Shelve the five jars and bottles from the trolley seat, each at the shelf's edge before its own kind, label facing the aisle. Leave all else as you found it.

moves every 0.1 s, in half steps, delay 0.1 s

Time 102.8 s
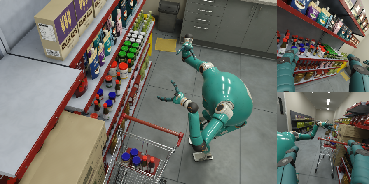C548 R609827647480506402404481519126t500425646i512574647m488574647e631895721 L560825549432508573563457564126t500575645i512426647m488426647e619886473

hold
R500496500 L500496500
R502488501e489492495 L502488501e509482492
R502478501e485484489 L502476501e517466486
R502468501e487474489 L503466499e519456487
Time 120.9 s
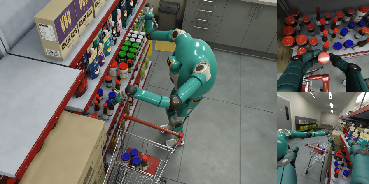C548 R528774673494506400402480505126t500425646i512574647m488574647e541843739 L466849542447579529549501587018t500521645i512488646m488485647e570820516

L499572556500516500500
L500562548502510501500
L496552541
L496546534
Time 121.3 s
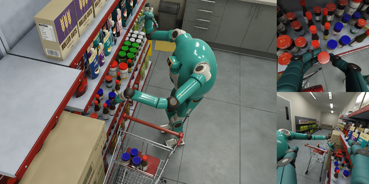C548 R528774674494506400402480505126t500425646i512574647m488574647e541843739 L466864553451580535558500582018t500521645i512488646m488485647e568828520

L494534525499500502500i500509496m500516493
L496524520
L497512510
hold
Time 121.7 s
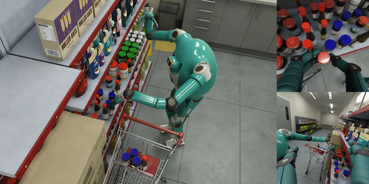C548 R528774674494506400402480505126t500425646i512574647m488574647e541843739 L464871558450579535558500581018t500521645i512488646m488485647e567832523

L500498500
hold
L500498500
L493504496499500497500
L485508493497500495500
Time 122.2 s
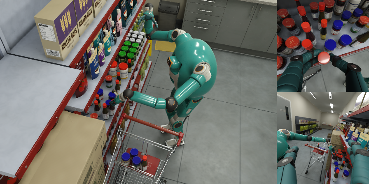C548 R528774673494506400402480505126t500425646i512574647m488574647e541843739 L464872559450579535558500581018t500521645i512488646m488485646e567833523

L478510491498500493500
L474510490497500491500
L469506490495500488500
L469500492495500490500
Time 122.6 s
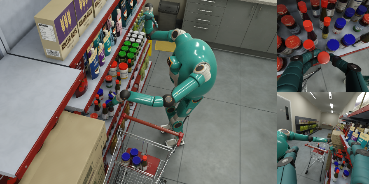C548 R528774673494506400402480505126t500425646i512574647m488574647e541843739 L460874557455583534558498581018t500521645i512488646m488485646e561830529

L469498492498500493500
L473498492
L477498493498500499500
L485498495
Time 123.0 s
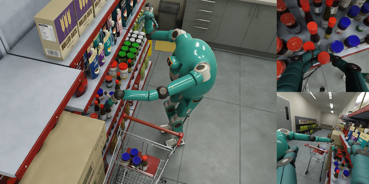C548 R528774674494506400402480505126t500425646i512574647m488574647e541843739 L454875555460586533558496581018t500521645i512488646m488485646e552823542

L498500499
L510502501
L515502500
L512500502
